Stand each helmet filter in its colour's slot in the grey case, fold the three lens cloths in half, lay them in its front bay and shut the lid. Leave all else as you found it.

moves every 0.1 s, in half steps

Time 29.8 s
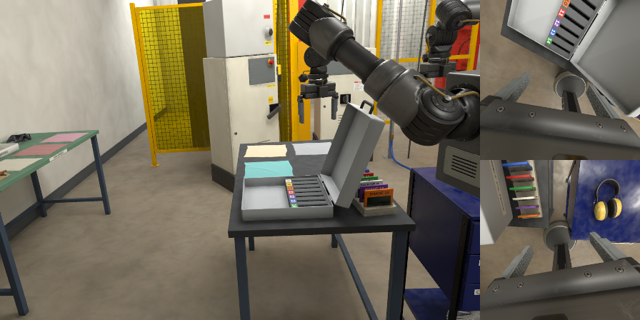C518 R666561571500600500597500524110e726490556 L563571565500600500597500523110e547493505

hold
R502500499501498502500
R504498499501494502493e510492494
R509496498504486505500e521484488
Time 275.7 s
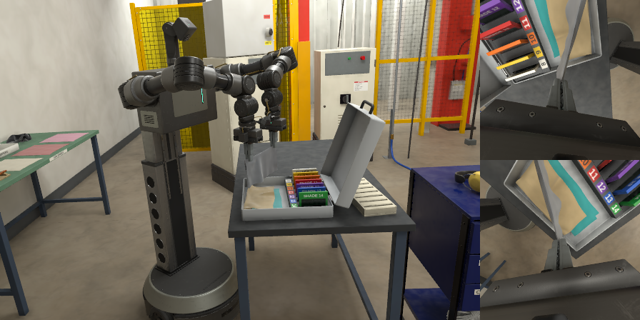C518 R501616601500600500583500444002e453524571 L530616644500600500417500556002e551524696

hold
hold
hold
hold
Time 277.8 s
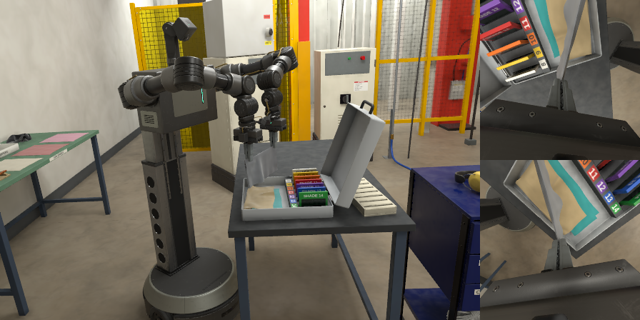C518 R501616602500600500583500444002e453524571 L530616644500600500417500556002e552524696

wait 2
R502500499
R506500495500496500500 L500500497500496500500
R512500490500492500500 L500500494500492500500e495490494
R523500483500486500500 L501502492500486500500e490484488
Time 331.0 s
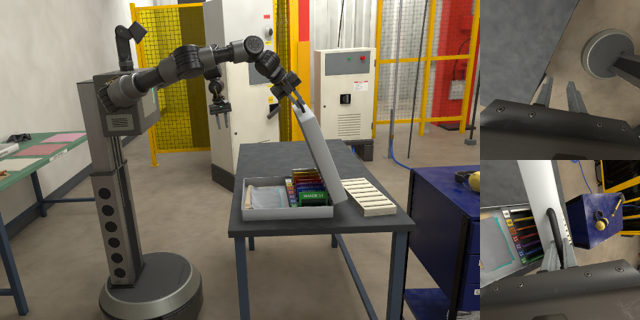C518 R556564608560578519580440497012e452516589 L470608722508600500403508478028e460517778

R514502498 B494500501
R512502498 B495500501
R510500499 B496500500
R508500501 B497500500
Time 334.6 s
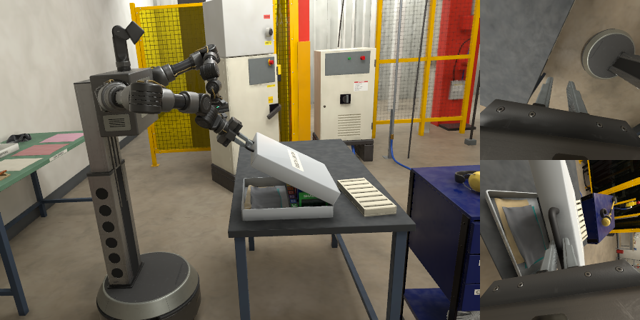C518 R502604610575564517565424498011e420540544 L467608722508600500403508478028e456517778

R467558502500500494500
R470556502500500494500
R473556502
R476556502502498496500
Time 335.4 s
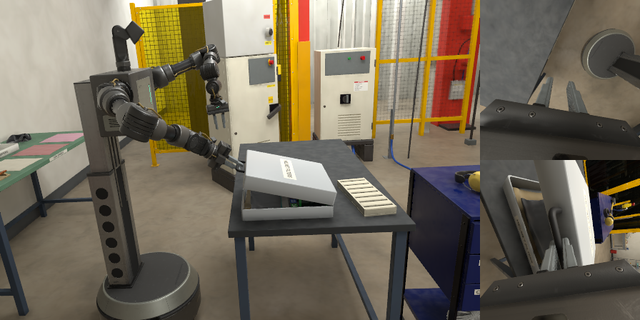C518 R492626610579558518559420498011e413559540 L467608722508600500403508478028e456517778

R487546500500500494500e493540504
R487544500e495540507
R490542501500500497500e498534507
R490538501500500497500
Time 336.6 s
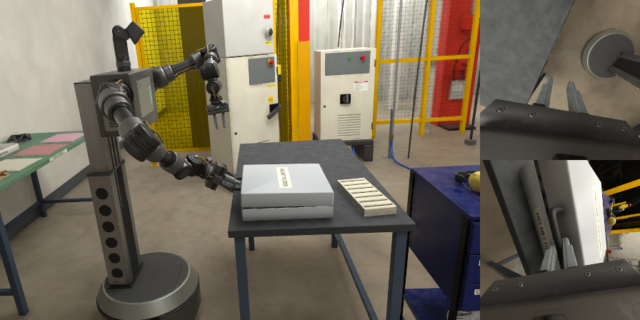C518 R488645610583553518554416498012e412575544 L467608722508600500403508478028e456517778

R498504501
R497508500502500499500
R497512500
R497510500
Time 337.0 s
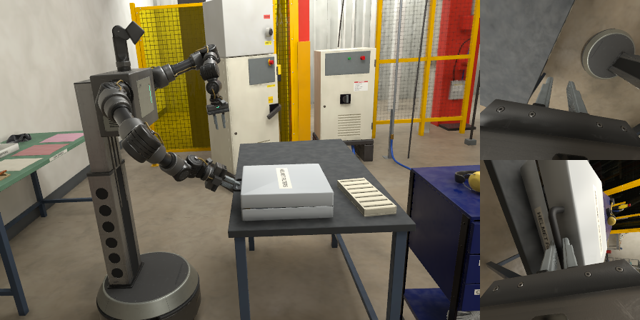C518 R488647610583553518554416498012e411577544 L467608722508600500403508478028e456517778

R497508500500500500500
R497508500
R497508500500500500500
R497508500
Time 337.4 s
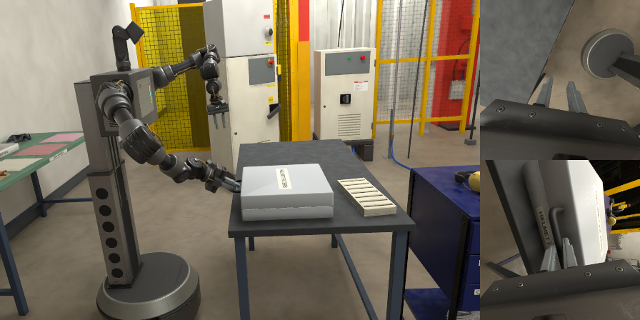C518 R488648610584552518553415498012e411578545 L467608722508600500403508478028e456517778

R497510500500500500500
R497512500
hold
hold
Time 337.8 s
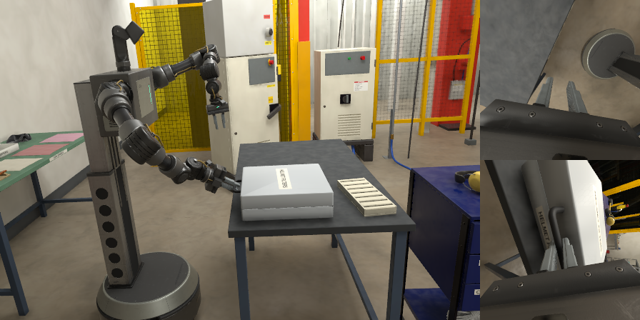C518 R488648610584551518552415498012e411578545 L467608722509600500403508478028e456517778

R497508500500500503513
R497504500
hold
R498500501
R494494500
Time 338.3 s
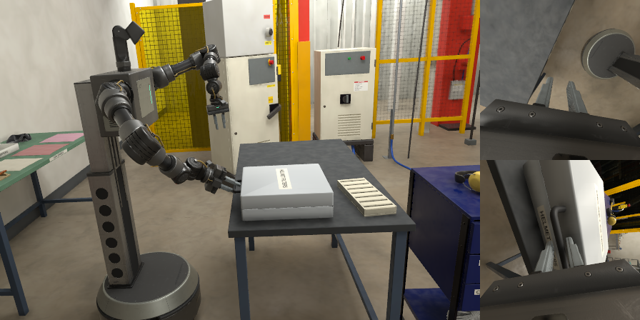C518 R488649610583552518553415498025e411578545 L467608722508600500403508478028e456517778

R489492499
R483488496
R478486495500500500503e489490491
R471482493
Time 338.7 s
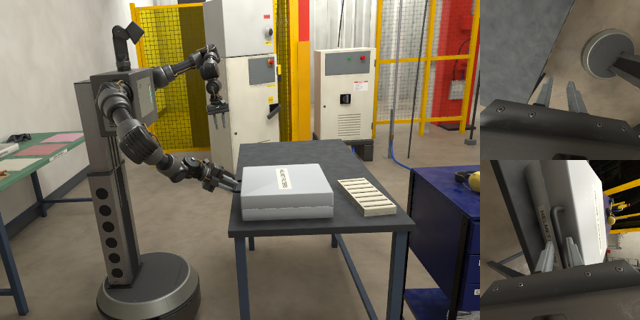C518 R484646610583552518553415498025e409577543 L467608722508600500403508478028e456517778

R465478493500500500510
R459476492
R459470492500500500510
R466462494
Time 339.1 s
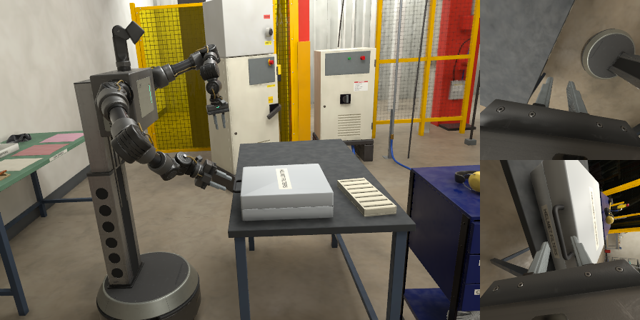C518 R477641608583552518554416498045e404575539 L467608722508600500403508478028e456517778

R477452498500500500510
R484444500
R483438499500500500505
R483440499
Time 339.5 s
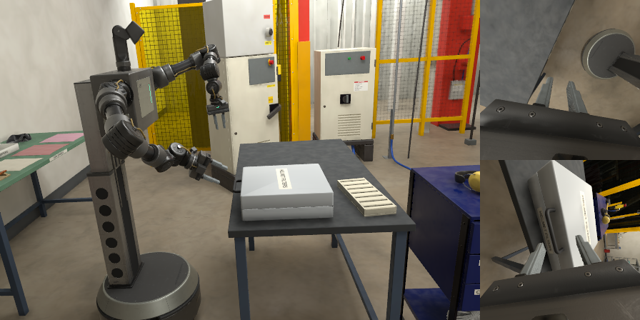C518 R473631607583553517554416498060e399569536 L467608722508600500403508478028e456517778

R483442499e483466486
R486450499e487466488
R487460500e487476490
R494476502e493488495
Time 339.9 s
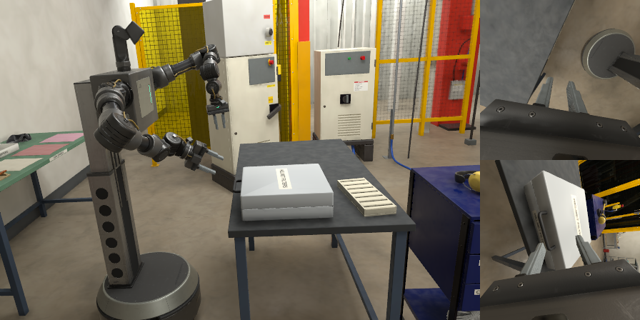C518 R469620607583552518554416498060e395563533 L467608722508600500403508478028e456517778

Re499494498
hold
hold
hold
R499500498
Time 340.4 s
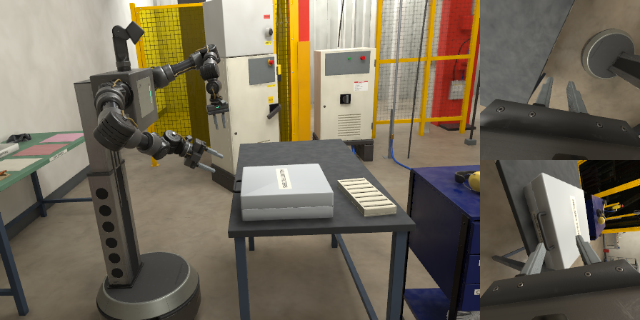C518 R469619607583552518554416498060e395562533 L467608722508600500403508478028e456517778

hold
R500500500
hold
hold
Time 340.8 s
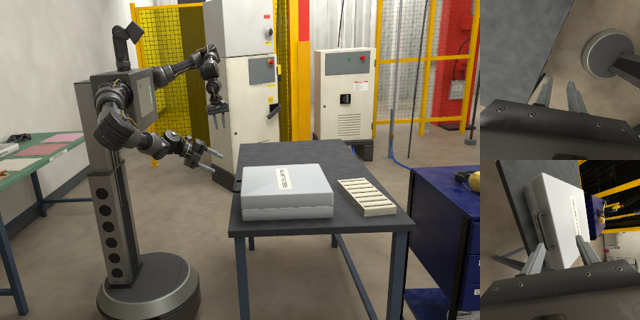C518 R469619607583552518554416498060e395562533 L467608722508600500403508478028e456517778

hold
hold
hold
hold
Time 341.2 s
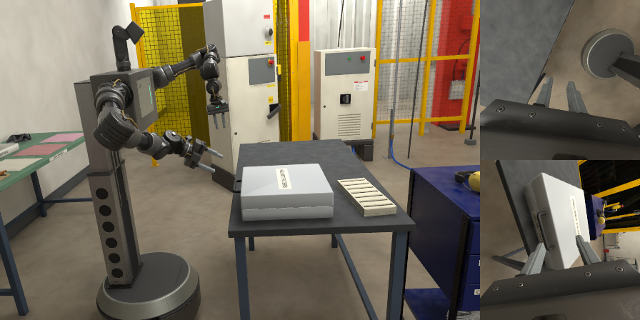C518 R469619607583552518554416498060e395562533 L467608722508600500403508478028e456517778

hold
hold
hold
hold
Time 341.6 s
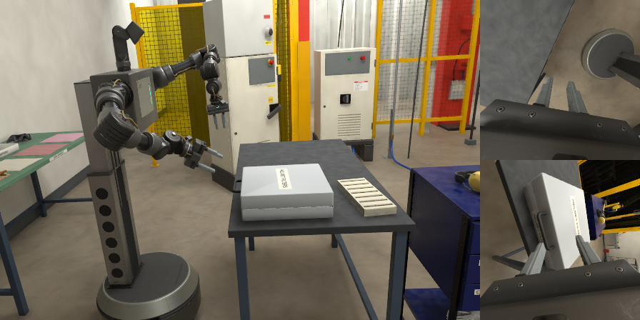C518 R469619607583553518554416498060e395562533 L467608722508600500403508478028e456517778

done
